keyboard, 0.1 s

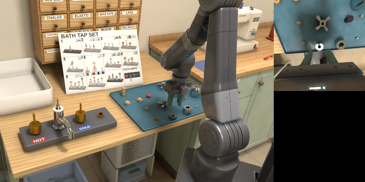R 234 681 1058, 0 100 0, 86 0 51, 48. Camera 760, 5 51 86, 100 -9 0

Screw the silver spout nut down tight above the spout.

> d1 f9
